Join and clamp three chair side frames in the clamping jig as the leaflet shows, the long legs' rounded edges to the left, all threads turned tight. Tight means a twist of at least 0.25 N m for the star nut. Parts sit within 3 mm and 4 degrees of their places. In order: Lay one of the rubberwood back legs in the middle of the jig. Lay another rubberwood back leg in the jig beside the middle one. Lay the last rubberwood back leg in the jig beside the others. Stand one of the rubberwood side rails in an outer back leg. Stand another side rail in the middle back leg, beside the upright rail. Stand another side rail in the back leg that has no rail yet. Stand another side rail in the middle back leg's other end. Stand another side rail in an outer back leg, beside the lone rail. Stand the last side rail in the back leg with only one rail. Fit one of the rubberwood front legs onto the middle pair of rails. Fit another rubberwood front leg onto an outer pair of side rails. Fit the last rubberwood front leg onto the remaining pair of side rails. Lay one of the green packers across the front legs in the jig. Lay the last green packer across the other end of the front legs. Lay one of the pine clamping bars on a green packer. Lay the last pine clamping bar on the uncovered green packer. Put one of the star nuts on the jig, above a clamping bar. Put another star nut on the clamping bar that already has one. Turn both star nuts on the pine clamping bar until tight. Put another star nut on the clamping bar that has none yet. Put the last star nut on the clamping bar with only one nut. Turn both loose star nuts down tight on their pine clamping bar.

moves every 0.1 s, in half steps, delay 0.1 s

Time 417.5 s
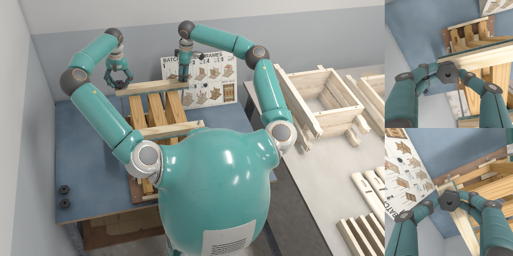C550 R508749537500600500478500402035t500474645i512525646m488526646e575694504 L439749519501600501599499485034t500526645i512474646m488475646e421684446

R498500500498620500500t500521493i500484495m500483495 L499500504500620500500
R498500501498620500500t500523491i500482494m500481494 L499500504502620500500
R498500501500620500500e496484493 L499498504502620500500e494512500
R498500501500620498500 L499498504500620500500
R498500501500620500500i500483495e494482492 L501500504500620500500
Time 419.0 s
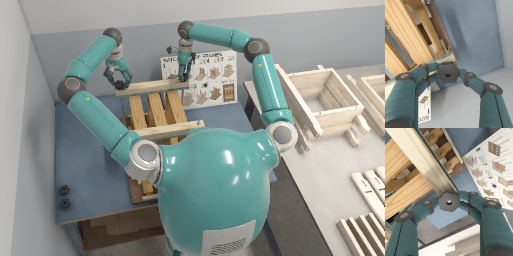C550 R507749537499600500540501592035t500473645i512524646m488526646e571682498 L438749519501600500406501533034t500526645i512474646m488475646e416694447

R502502500500622498500t500523492i500483495m500482495 L502498500500622500500e498510501
R502502499500620500500 L502498500502620500500
R502502499498620500500e485482484 L502498500502620500500
R502502499498612500500t500518494i500487496m500486496 L500498500500612500500t500481494i500514496m500514496
R500502498500568498500t500506498i500496499m500495499 L500498500500568500500t500494498i500505499m500505499
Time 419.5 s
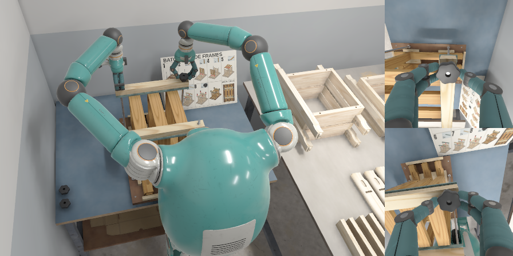C550 R508749538499600500600501496035t500473645i512524646m488526646e567676494 L439749519501600500497500600034t500526645i512474646m488475646e415698448

R500502498500520500500t500499500i500501500m500501500 L500498500500520500500t500501500i500499500m500499500
R500502498498498500500t500498500i500502500m500502500e507508506 L500498500500498500500t500502500i500498500m500498500
R500502498500490500500t500497500i500503500m500503500e510512511 L500500500500490500500t500503500i500497500m500497500
R500502500500472500500t500497500i500504500m500504500e510512511 L500500500500472500500t500504500i500496500m500496500
R500498500500448500500t500493500i500508500m500506500 L500500500500450500500t500507500i500493500m500493500e502490499
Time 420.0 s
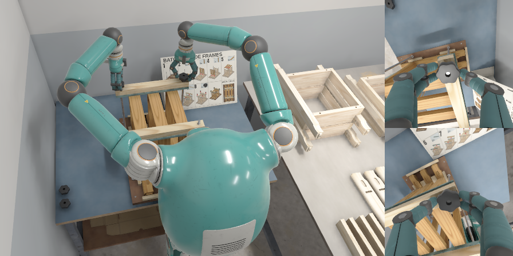C550 R508749538500600500600500492041t500470645i512527646m488528646e568677494 L439749519501600500501500600041t500529645i512470647m488471647e415698448

R500502500500418500500t500495500m500505500 L500502500500418500500i500495500
R500496500501394502500m500504500e514512512 L500498500500392500500i500497500m500496500
R500500500500382502500 L500500498498382500500
R500500500500380502500e509518513 L500500500498380500500e502486499
R500500502500378500500 L500502500500378500500
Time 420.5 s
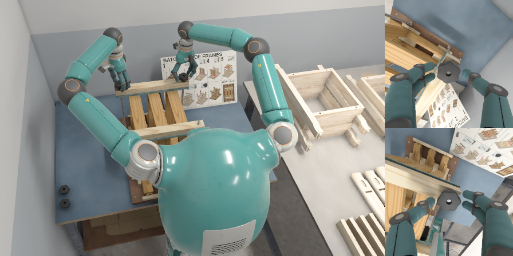C550 R508749537500600500570501571053t500464645i512534646m488534646e571681497 L439749519501600500424501565052t500535645i512465647m488466647e415696448

R500498500502378500500 L500500500500378500500
R500498500501378502500e510514511 L500498500500380498500e503486497
R500500500500378502500 L500498500500378498500
R500500500500380500500 L500500498500380500500
R500500500502380500500e504516507 L500502500498380500500e504486499
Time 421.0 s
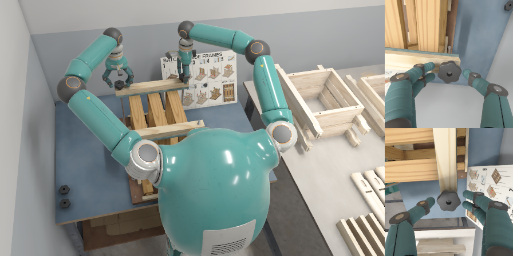C550 R508749537500600500466500594053t500464645i512534646m488534646e573686501 L439749519501600501409502459053t500535645i512465647m488465647e416693447

R500500500502378500500 L500500500498378500500
R500500500500380500500e503512505 L500498500500380500500
R500502500500378500500 L500502500500378500500
R498500500500378500500 L500500500500378498500e505484497
R500498500500380500500 L500500500500380498500
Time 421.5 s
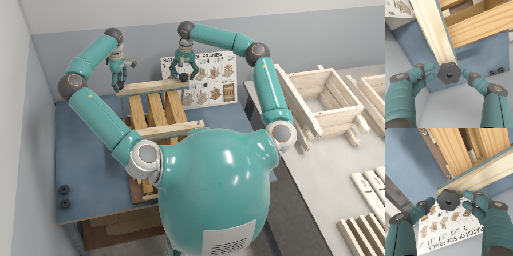C550 R508749538500600500400500510053t500464645i512534646m488534646e574690503 L439750519501600501497501400053t500535645i512465647m488465647e417690447

R500500500500380500500e501512504 L500498500500380500500
R500500500502378500500 L500500500498378500500
R500500500502380500500e501510502 L500500500500380500500e509482498
R502502500500380500500 L500502500500380500500
R500498500500378500500e500510502 L502498500500378500500
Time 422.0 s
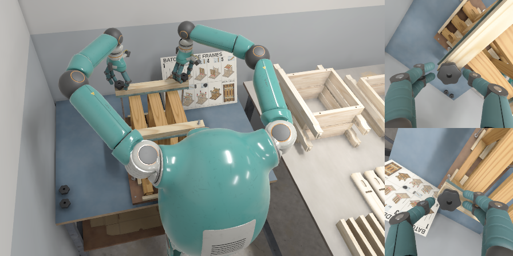C550 R508749537500600500458500409053t500464645i512534646m488534646e575695505 L439749519501600501593500464053t500535645i512465647m488465647e420685446

R500502500500380500500 L500502500500380498500
R498498500500380500500t500504500i500496500m500496500 L500500500500380498500t500496500i500504500m500504500e510482501
R500500500500378500500t500505500m500495500e501510504 L499500498498378500500t500495500i500505500m500505500
R500500502502384500500i500495500 L500498500498384500500t500495500i500505500m500505500
R501498502502418500500t500505500i500496500m500495500 L500498500500418500500t500495500i500505500m500505500
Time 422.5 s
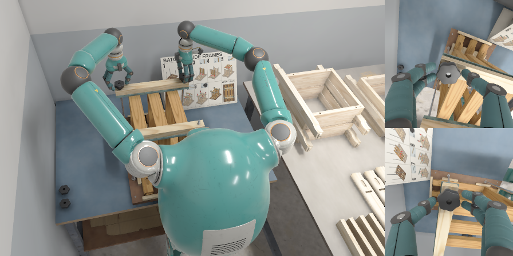C550 R508749537500600500554500416046t500468645i512532646m488531646e575697506 L438749519501600500580499560046t500532645i512469647m488469647e422682446

R500500500500454500500t500504500i500496500m500495500 L500500500500454500500t500495500i500505500m500505500
R500500500500478500500t500504500i500496500 L500500500500478500500t500495500i500505500m500506500
R500502500500490500500t500501500i500496500m500501500 L500502500500490500500t500499500i500505500m500506500
R500502500500496500500t500499500i500496500m500501500 L500500500500496500500t500499500i500501500m500501500
Ri500499500 Lt500490497i500507498m500507498
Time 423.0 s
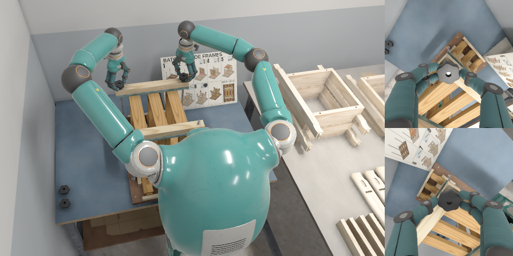C550 R508749538500600500579500438039t500471645i512527646m488528647e575699506 L438749519501600500556499583038t500529646i512473647m488474647e423680446

R500500500t500509498i500495499m500493499 Lt500480494i500514496m500513496
Rt500517495i500489497m500487497 Lt500475490i500518494m500518494
R500500500500508500500t500521493i500485495m500483495 L500500500500508500500t500476491i500518494m500518494
R500500500500546500500e501490496 L500500500500546500500t500476491i500519494m500519494e500502500
R500498500500586500500t500521493i500484495m500483495 L500500500500586500500
R500498500500608500500 L500500500502608500500
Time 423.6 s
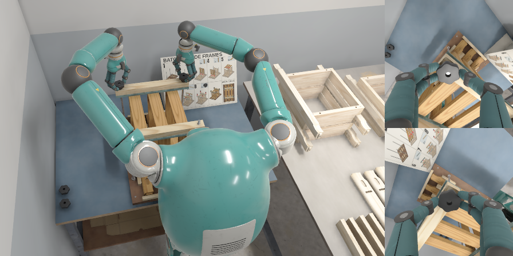C550 R508749538500600500570500428035t500473645i512525646m488526646e575698506 L439749519501600500567499575034t500526645i512474646m488475647e423681446

R498500500500612500500e499488496 L500500500502612500500e490514499
R498500500500612500500t500522492m500483495 L500500502502612500500
R498498500498610500500t500523492i500482495m500481495 L500500502500610500500
R498500500498612500500e497486495 L498500501500612500500e494512500
R498500500500612500500 L500500502500612500500
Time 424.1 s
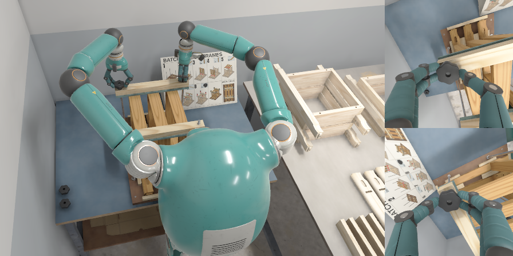C550 R508749537500600500476500403035t500474645i512525646m488526646e575696505 L439749519501600500599499483034t500526645i512474646m488475647e420685446

R498500500500612500500 L500500502502612500500
R498500501500612500500e497486495 L499500504502612500500
R498500501500612500500 L499500504500612500500e496510501
R498500501500612500500 L499500504500612500500
R497500503498612500500 L501500504500612500500
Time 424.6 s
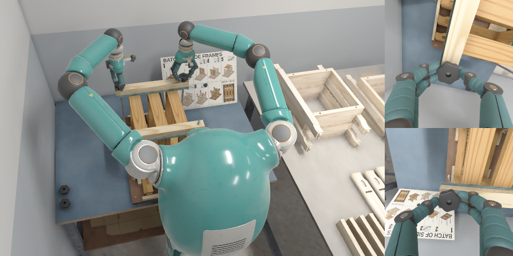C550 R508749537500600500404500472035t500473645i512524646m488526646e575692504 L439749519501600501535500406034t500526645i512475646m488475647e418688446

R499500504500612500500e496486493 L501500504500612500500e496510501
R500500502500612500500 L501500504502612500500
R500500502500612500500e496482491 L501500504502612500500
R499502504500612500500 L501500502500612500500
R500502502500612500500 L501500502500612500500e498508501
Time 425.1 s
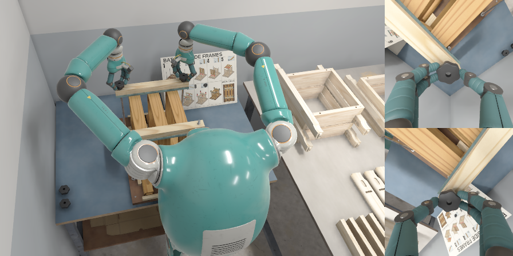C550 R508749537500600500426500568035t500473645i512524646m488525646e574688502 L438750519501600501438501422034t500526645i512475646m488475647e416692447

R501502502498614500500 L501500502500612500500
R501502502498612500500e492482490 L501500502500612500500
R501502502499612498500 L501500502500614500500
R502502500500606498500 L501500502500606500500
R504502501500570500500 L502500500500568500500e500502500
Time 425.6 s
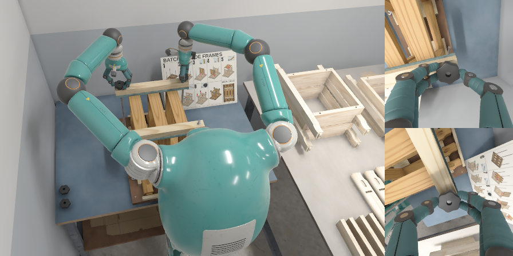C550 R507749537500600500519500598035t500473645i512524646m488526647e572684500 L438750519501600500401501513034t500526645i512474646m488475647e415695447

R506502500498528500500i500485495 L502498500500526500500
Ri500488495m500480493
hold
hold
hold
L502500499502536500500
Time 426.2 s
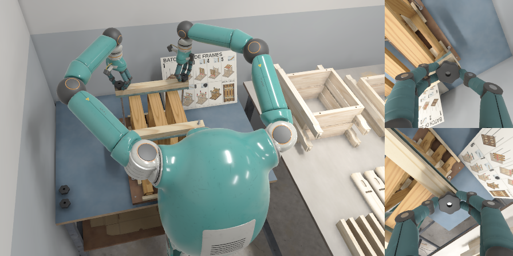C550 R506749538499600500548500588033t500474645i512521645m488527646e571684499 L438750519502600500409502541034t500526645i512474646m488475647e416695448

R511500497500510498500 L502500499502570500500
R509502496499550498500e500488494 L500500498500584502500
R511502497499586498500e494482490 L500500498500580502500
R512502493497568497500i500488496m500480494 L500498498500552500500
R516500487497528497500 L499498496502522500500i500522493
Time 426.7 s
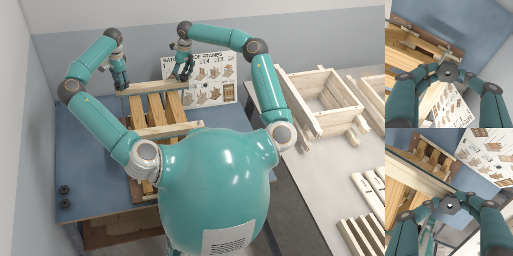C550 R506750539498600501573500569030t500476645i512517644m488528646e570682498 L439750520502600500442501582034t500526645i512473647m488475647e415697448

R514500485
hold
Rt500516494i500494498m500484496 L499498496500502502500t500483494i500517495m500514495
Rt500505498i500498499m500495499 Lt500494499i500506499m500505499
R515498483t500499500i500501500m500501500 Lt500501500i500499500m500499500
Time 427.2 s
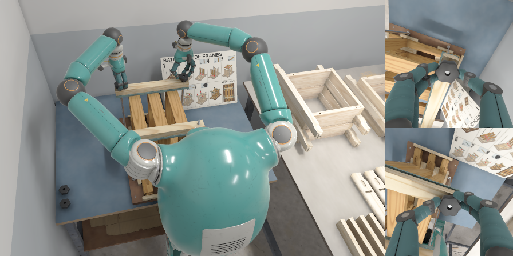C550 R506750540498600501580501560029t500476645i512516644m488528646e570682498 L439750520502600500450501586034t500525645i512472647m488475647e415697448

Rt500498500i500501500m500502500 L497496495t500502500i500498500m500498500
R509494488t500499500i500501499m500504500 L497492495t500503500i500497500m500497500
R506472491t500499499i500500499m500505500 L499470498t500503500i500496500m500496500
R506450493t500494500i500510500m500507500 L499446498t500507500i500495500m500492500
R512446493t500494500i500512500m500504500 L492444492m500492500e506474493
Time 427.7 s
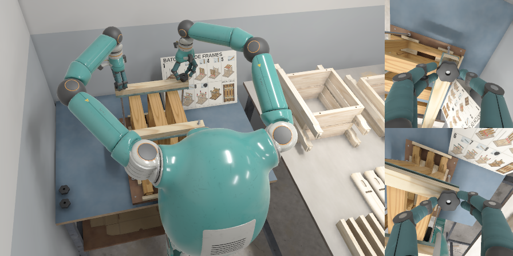C550 R508745538500600500581500559041t500470645i512523645m488532646e571679496 L438745519501600500450500587043t500530645i512468647m488470647e416695448

R526462494t500495500i500511501m500501500 L479460486i500498500m500496500e498480485
R553472493t500498500i500505501 L452472480e485490471
R581474490500500498500 L433480471e475496461
R601478484500502498500e593464484 L434490469e475500461
R606482481499502498500e596470481 L447500474
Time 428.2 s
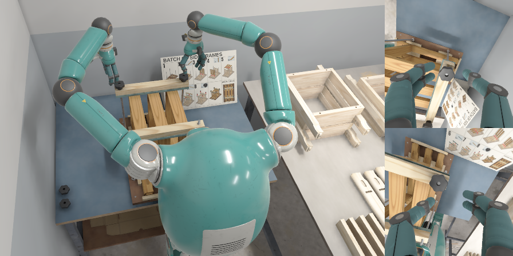C550 R519737536500600500581500559053t500464645i512534646m488535647e582673495 L429736515501600500450500587053t500535645i512466647m488465647e413692442

R609488484e600480480 L470502486
R610500489e600492480 L491506496
R608504488500498500500e601498476 L500500502
R601504484e596502471
R583514484500498500500e576510478
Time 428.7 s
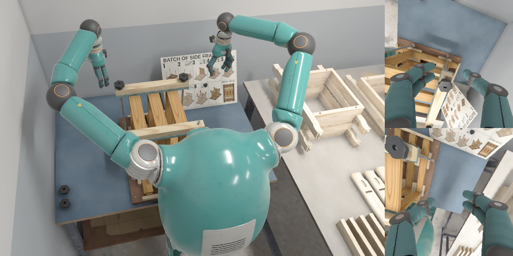C550 R548734532500600500581500559053t500464645i512534646m488535647e609668489 L422736512501600501450500587053t500535645i512466647m488465647e410693438

R559508486e555506479
R531504493
R509504498
hold
hold
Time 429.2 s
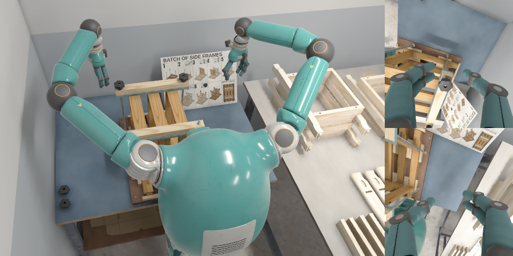C550 R562737529500600500581500559053t500464645i512534646m488535647e622670485 L422737511501600500450500587053t500535645i512466647m488465647e411693438

R500498500
hold
R500498500
hold
R500498500
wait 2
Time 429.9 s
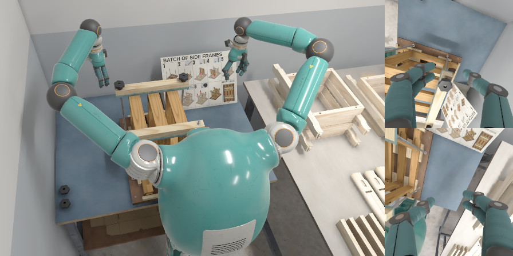C550 R562736529500600500581500559053t500464645i512534646m488535647e622670485 L422737511501600500450500587053t500535645i512466647m488465647e411693438

hold
B496500500
B484500500
L501498496 B469500500
B455501501
R503494488 B447501501
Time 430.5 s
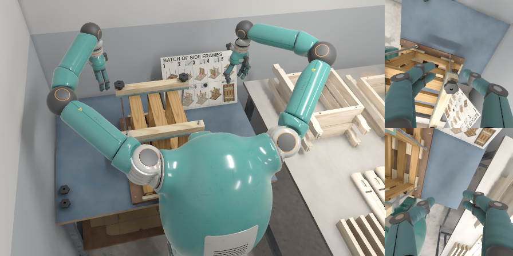C550 R564736519500600500580500559053t500464645i512534646m488535647e624670473 L424737501501600500450501587053t500535645i512466647m488465647e413693427

B447500501
B455500501
B468500501
B484500500
hold
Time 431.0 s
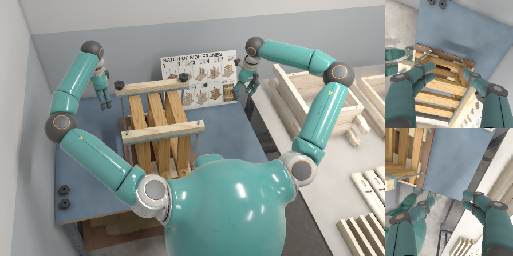C550 R569736497500600500580500560053t500464645i512534646m488535647e629670455 L429736479501600501450500587053t500535645i512466647m488465647e418693407

hold
hold
hold
hold
hold
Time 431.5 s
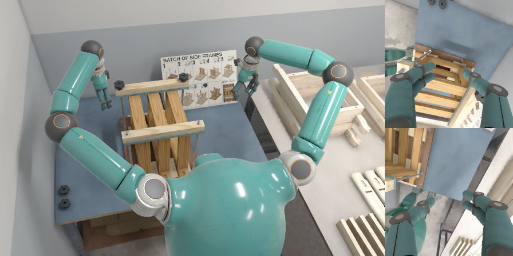C550 R569736498500600500580500560053t500464645i512534646m488535647e629670454 L429736480501600501450500587053t500535645i512466647m488465647e418692407

hold
hold
hold
L488522482496496501500
L475546467491490504500
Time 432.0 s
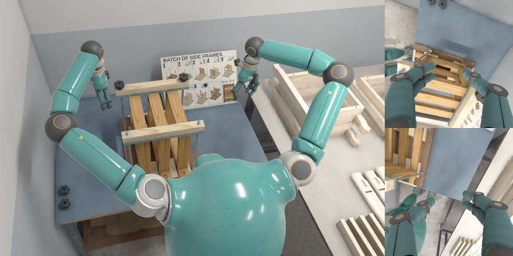C550 R569736498500600500580500560053t500464645i512534646m488535647e629670454 L429737479501600500450500586053t500535645i512466647m488465647e418693407

L464564454488486507500
L460572448485482509500
L459576444483480510500
L461576444482480512500
L459574444482482512500e487514478
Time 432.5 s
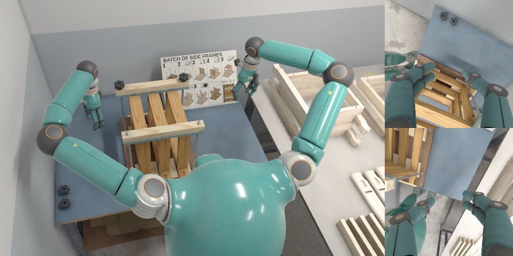C550 R569736498500600500580500560053t500464645i512534646m488535647e629670454 L418757464494599485435507576053t500535645i512466647m488465647e412699399

L459576442485482511500
L459574444487484509500
L459574442489484510500
L457576443489482512500
L459576444486482513500
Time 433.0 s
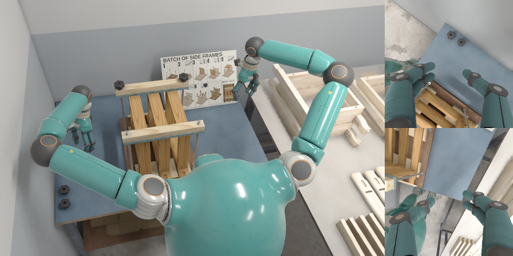C550 R569736498500600500580500560053t500464645i512534646m488535647e629670454 L407776450488595473424509565053t500535645i512466647m488465647e409703393

L458576446486484513500
L458578446488484514500
L460578448490484514500e496522499
L460578448490484514500
L460578448490484514500
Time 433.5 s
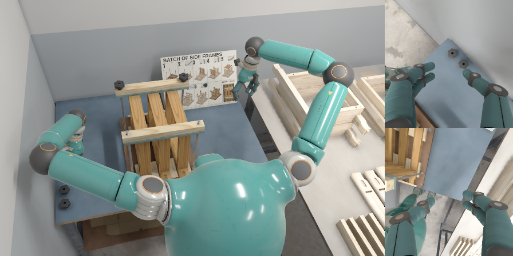C550 R569736498500600500580500560053t500464645i512534646m488535647e629670454 L395799433482589458413505550053t500535645i512466647m488465647e407712391

L461578449490484514500
L464572454491488512500
R500500500 L471566462493490511500
L482558475496494507500
L491548487
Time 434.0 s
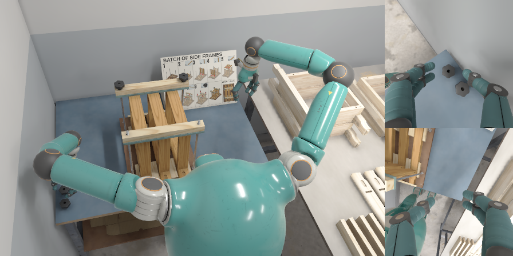C550 R569736498500600500580500560053t500464645i512534646m488535647e629670454 L386817422478583450408500540053t500535645i512466647m488465647e406722393

L497528497
L500510500500500500500
hold
hold
L500518498
L499538498500498500500e506520516
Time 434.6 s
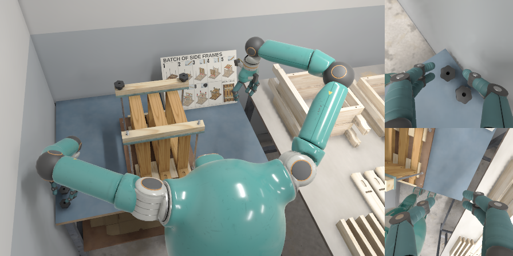C550 R569736498500600500580500560053t500464645i512534646m488535647e629670454 L386821421478583449408500539053t500535645i512466647m488465647e407725395

L499548498e507526520
L500544500
L502542499
L502536500t500496500i500504500m500505500
L500522502t500495500i500505500
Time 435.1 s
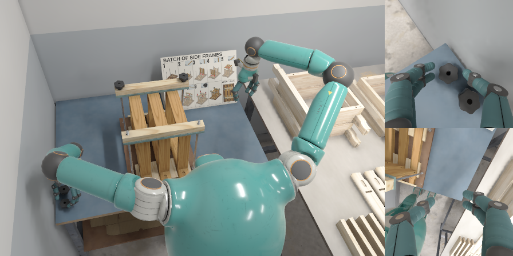C550 R569736498500600500580500560053t500464645i512534646m488535647e629670454 L386833421478583449408500539053t500535645i512466647m488465647e409732399

L500510500t500495500i500505500m500506500
Lt500495500i500505500m500506500
L500502500t500495500i500505500m500506500
L500502500t500495500i500505500m500506500
Lt500499500i500501500m500501500
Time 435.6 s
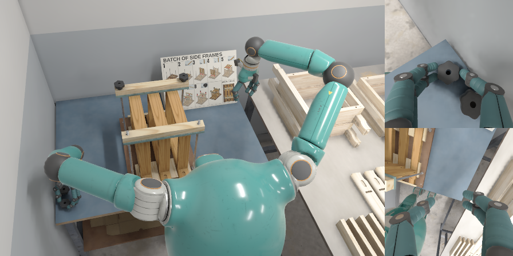C550 R569736498500600500580500560053t500464645i512534646m488535647e629670454 L386835421478583449408500539039t500529646i512472647m488472647e409733399

L500502500t500491497i500507498m500508498
Lt500482494i500514496m500514496
Lt500475491i500519494m500520494
hold
L500498500i500519494
L500480500
L500458500m500520493
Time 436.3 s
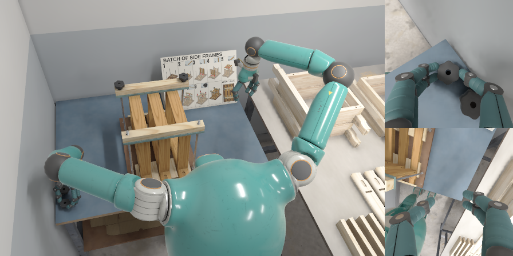C550 R569736498500600500580500560053t500464645i512534646m488535647e629670454 L386835421478583449408500539036t500527645i512474646m488474647e409733399

L500436500
L504426501
L517420504504492501500
L533418507508482502500e493444471
L547412508510476501500e495444470
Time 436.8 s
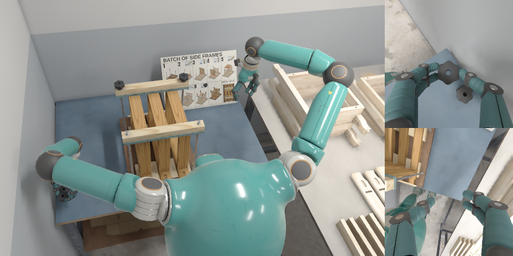C550 R569736498500600500580500560053t500464645i512534646m488535647e629670454 L388819421479584450407499537036t500527645i512474646m488474647e406722393

L555408510510474501500e496448466
L557408512510474501500e498454468
L559408513511472499500
L559406513511470499500
L561408512509470498500
